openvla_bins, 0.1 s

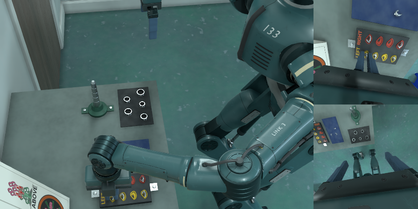R -22 -229 1061, -1 64 77, -20 -75 63, 110. L -121 241 1039, -1 64 77, 100 -5 6, 10. Base. Camera 978, 1 -64 -77

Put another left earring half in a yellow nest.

128 128 128 128 128 128 255 128 129 129 128 127 127 59 128 128 128
